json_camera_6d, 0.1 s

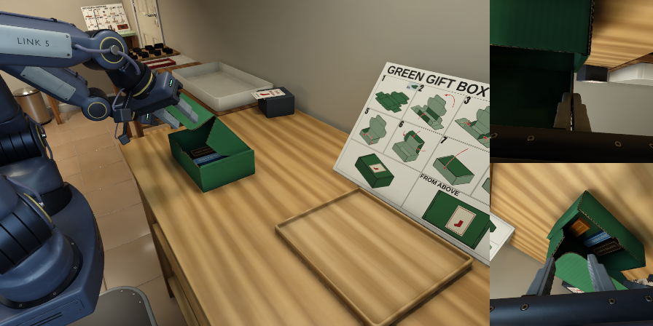R -139 -98 723, 50 45 74, -86 18 47, 45. L -195 -141 930, 82 4 57, -51 -41 75, 2. Base. Camera 478, -6 -85 -52
{"right": {"position": [-0.139, -0.098, 0.723], "rotation": [-0.074, 0.874, -0.479, -0.864, 0.184, 0.469], "gripper": 0.045}, "left": {"position": [-0.195, -0.141, 0.930], "rotation": [-0.263, 0.910, 0.319, -0.511, -0.412, 0.754], "gripper": 0.002}, "base": [0.000, 0.000, 0.000]}

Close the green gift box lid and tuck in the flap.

{"right": {"position": [-0.142, -0.121, 0.749], "rotation": [0.111, 0.768, -0.631, -0.894, 0.354, 0.273], "gripper": 0.060}, "left": {"position": [-0.195, -0.140, 0.931], "rotation": [-0.267, 0.911, 0.313, -0.509, -0.409, 0.757], "gripper": 0.000}, "base": [0.000, 0.000, 0.000]}
